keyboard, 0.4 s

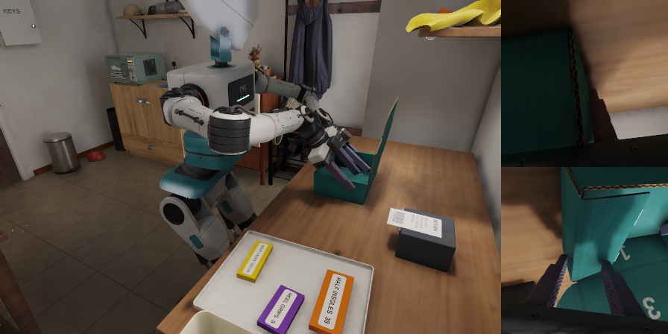R 307 442 808, 66 75 -4, 47 -38 80, 54. L 426 497 996, 68 60 -42, 52 0 85, 17. Base. Camera 519, -1 44 90, 100 2 0

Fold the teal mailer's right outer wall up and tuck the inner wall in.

R> d6 f42 s5 k23 e2 l1 x21 L> x1
